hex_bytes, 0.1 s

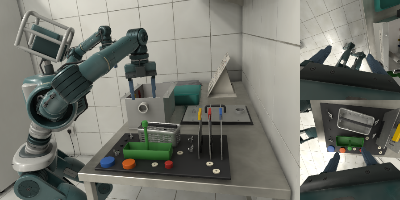R -47 215 830, 0 100 1, 100 0 3, 66. L -268 162 1441, 0 100 0, 70 0 -72, 110. Base. Camera 464, -3 27 96, 99 10 0

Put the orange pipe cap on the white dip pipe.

72F8078D87E37F97FD656800800800800800800000800800800
